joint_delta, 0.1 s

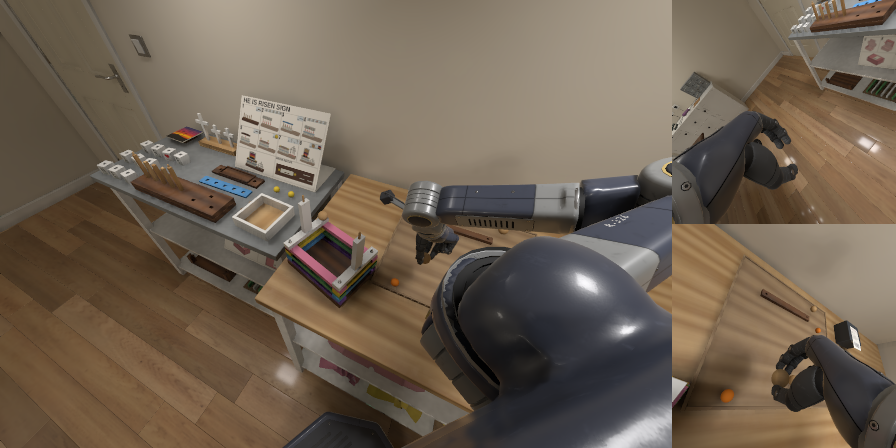R joints 93 98 -111 119 61 -84 112, 289 -456 125, -14 12 -98, 11 -98 -14, 22, tips 15 28 124, 24 65 125, 6 65 125, -10 41 57, -21 41 52. L joints 87 56 -49 118 58 -102 12, 386 410 251, 0 0 -100, -99 -17 0, 32, tips 15 -23 124, 23 -70 125, 7 -70 125, -10 -40 66, -22 -39 59. Torso joints 608. Base. Head -34 46. Camera 98 -46 651, 57 -39 -72, -56 -83 0

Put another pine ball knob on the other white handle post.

R521544544540510560351485t502516495i499493498m499492497r499501499l500500500 L500499499500499501500501t500500500i500500500m500500500r500500500l501500499 B500500500
